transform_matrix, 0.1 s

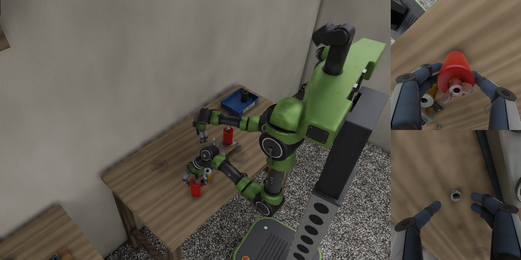R 654 -94 875, 0 1 -100, -84 54 0, 56, tips 0 -37 146, 12 36 146, -12 36 147. L 465 219 909, 0 0 -100, 77 64 0, 50, tips 0 34 145, 12 -32 146, -12 -33 146. Base. Camera -148 1029 2304, 42 -57 -70, -81 -58 -2
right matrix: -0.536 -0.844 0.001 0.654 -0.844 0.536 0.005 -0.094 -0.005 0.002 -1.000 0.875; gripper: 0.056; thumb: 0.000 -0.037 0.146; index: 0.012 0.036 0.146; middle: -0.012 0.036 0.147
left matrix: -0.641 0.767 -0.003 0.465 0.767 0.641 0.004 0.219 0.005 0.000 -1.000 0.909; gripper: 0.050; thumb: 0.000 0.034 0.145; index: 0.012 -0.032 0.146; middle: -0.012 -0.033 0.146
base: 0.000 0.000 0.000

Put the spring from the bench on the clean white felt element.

right matrix: -0.536 -0.844 0.001 0.653 -0.844 0.536 0.005 -0.095 -0.005 0.002 -1.000 0.870; gripper: 0.053; thumb: 0.000 -0.032 0.146; index: 0.012 0.032 0.147; middle: -0.012 0.032 0.147
left matrix: -0.641 0.767 -0.004 0.465 0.767 0.641 0.004 0.219 0.005 -0.001 -1.000 0.910; gripper: 0.035; thumb: 0.000 0.014 0.141; index: 0.012 -0.015 0.142; middle: -0.012 -0.014 0.141
